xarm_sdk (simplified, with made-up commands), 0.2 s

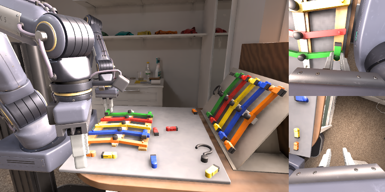R 381 -428 984, 0 0 -100, 34 -94 0, 34. L 250 111 876, 0 1 -100, -100 1 0, 17. Base. Camera 544 -708 1190, -12 95 -27, 99 12 -2
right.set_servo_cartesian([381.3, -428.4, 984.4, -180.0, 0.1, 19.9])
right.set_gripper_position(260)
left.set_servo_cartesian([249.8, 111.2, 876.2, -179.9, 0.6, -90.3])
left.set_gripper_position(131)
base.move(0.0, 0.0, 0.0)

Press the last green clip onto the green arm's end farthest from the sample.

right.set_servo_cartesian([381.2, -428.5, 984.4, -179.9, 0.1, 19.9])
left.set_servo_cartesian([249.7, 109.7, 875.8, -179.9, 0.6, -90.4])
left.set_gripper_position(0)
base.move(0.1, 0.0, 0.0)
